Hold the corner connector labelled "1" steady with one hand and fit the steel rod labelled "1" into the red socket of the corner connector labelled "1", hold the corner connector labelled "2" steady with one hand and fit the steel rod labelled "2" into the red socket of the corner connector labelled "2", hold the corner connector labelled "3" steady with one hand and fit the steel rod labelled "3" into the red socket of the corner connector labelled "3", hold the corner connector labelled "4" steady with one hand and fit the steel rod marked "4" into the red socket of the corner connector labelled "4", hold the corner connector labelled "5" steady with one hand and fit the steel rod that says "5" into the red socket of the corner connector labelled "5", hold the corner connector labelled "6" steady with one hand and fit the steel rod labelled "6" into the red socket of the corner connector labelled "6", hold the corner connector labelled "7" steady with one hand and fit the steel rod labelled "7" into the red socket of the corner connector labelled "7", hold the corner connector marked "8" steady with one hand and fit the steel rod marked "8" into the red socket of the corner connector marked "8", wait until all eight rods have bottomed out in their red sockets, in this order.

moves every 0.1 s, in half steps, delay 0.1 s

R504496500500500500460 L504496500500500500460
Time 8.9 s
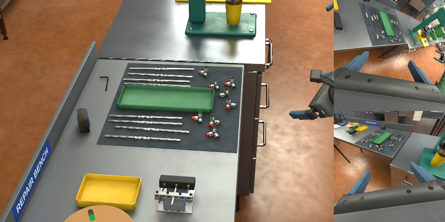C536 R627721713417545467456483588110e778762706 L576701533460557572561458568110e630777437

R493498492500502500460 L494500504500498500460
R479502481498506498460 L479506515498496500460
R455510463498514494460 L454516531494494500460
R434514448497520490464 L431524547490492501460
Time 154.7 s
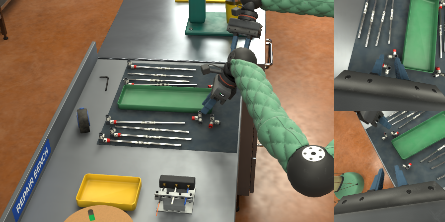C536 R547742652472578444411500545031e690713670 L517759603448585510518500598030e573709474

L520504505
hold
hold
hold
R519496511500504500497 L504512500
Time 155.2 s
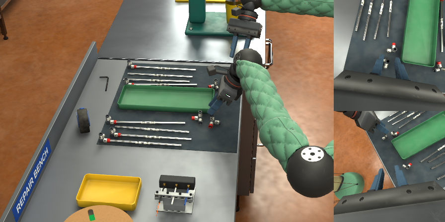C536 R547742652472578444411500545031e690713670 L521761604449585510519500598030e573710474

R538494524500510500500 L504528500
R563496542500518500500 L504536502
R580496553500524500500 L504528502
R590498562498526500500 L504516500
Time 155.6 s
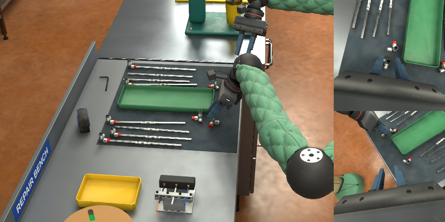C536 R556742658467579448415500553028e703718685 L521767604449586510519500598030e573712475

R592500562498528500500 L502504498500502500470
R592504560498528500500
R592508562500528500500 L502496498500500500500
R590508562500526500500e589530550
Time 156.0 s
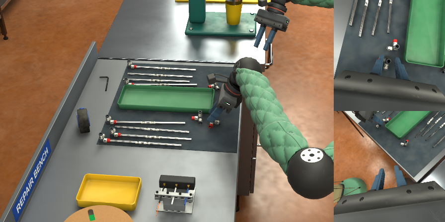C536 R574743670457578455427500569028e726724702 L521769604449586510519500598014e573712474

R592510564500526500500e589532544
R594514564498526500500e593532540
R588514560498526500500e591520536 L502494500
R576516551498522500500e574516527 L502478500
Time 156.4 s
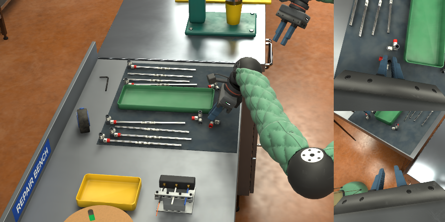C536 R590745682450578463440499580028e743728710 L521769604449586510519500598012e573712475

R559512538500516500500e551512517 L504460506500502500500
R536506522500510500500e526510506 L510442525500508500500
R517498509e502508498 L519436551500516500500
R506498502 L529450578500524500500
